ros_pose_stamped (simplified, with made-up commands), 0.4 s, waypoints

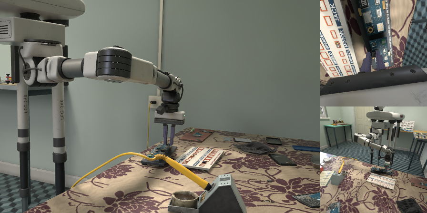R 555 345 54, -1 -1 -100, -92 -38 1, 14. Base. Camera 1211 -631 332, -58 81 -12, 81 59 4
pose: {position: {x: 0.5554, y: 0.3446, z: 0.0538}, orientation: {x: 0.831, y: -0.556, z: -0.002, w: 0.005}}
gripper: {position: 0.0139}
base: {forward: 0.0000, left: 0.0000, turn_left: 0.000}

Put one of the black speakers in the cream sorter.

pose: {position: {x: 0.6813, y: 0.3535, z: 0.0598}, orientation: {x: 0.799, y: -0.601, z: 0.001, w: 0.000}}
gripper: {position: 0.0088}
base: {forward: 0.0000, left: 0.0002, turn_left: 0.000}
